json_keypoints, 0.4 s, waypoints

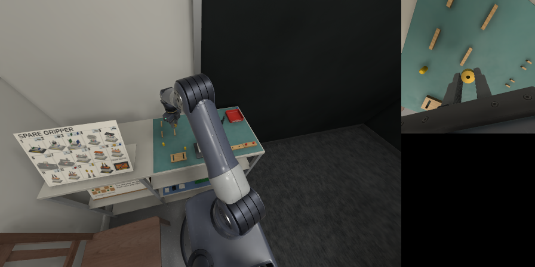R 603 177 99, 1 0 -100, 73 -69 0, 24. Base. Head -13 52. Camera 15 152 732, 60 -15 -79, -23 -97 1
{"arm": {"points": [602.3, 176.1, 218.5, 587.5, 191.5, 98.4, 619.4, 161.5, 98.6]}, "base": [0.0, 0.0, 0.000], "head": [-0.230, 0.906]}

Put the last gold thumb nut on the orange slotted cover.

{"arm": {"points": [547.2, 96.8, 249.2, 537.3, 98.0, 129.2, 557.2, 96.1, 129.2]}, "base": [0.1, 0.2, 0.000]}
